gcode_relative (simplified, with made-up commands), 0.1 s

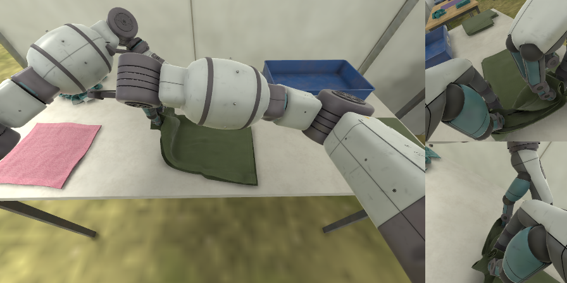R 642 181 137, 5 11 -99, 100 0 5, 0, tips 20 47 152, 25 69 154, 9 56 79. L 751 171 124, -18 4 -98, 7 100 2, 0, tips 23 -53 152, 29 -70 154, 6 -67 153. Base. Head 0 52. Camera 226 0 536, 62 0 -78, 0 -100 0

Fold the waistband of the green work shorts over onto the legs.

T1 G91 G1 X-0.6 Y-9.6 Z7.8 A0.7 B0.2 C0.0 S0.0
T2 G91 G1 X0.1 Y-8.0 Z7.0 A0.4 B-0.3 C0.0 S0.0
